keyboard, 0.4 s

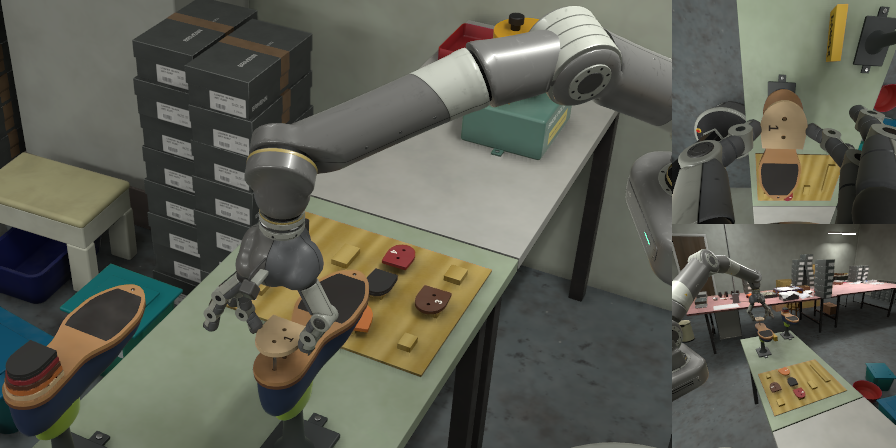R -61 998 1166, -3 100 1, -89 -3 46, 59, tips 0 -42 176, 30 94 176, 0 40 178, -30 95 176. Base. Camera 1273, 1 57 82, 100 -2 0

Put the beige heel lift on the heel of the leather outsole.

> f10 x15
